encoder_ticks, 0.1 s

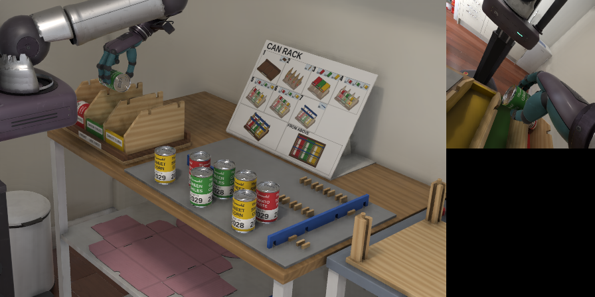R joints 15 76 69 80 -31 100 -123, 408 184 1011, -20 -1 -98, -98 1 20, 48, tips 15 14 124, 24 76 125, 7 77 126, -10 43 56, -22 42 51. Torso joints 795. Base. Camera -618 -1530 1662, 59 71 -39, 78 -63 4
2220,2910,2832,2956,1699,3182,648,48,15,14,124,24,76,125,7,77,126,-10,43,56,-22,42,51,795,0,0,2048

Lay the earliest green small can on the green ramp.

2198,2923,2828,2952,1690,3177,637,33,18,45,117,23,61,122,5,62,122,-11,42,56,-22,42,51,795,0,0,2048
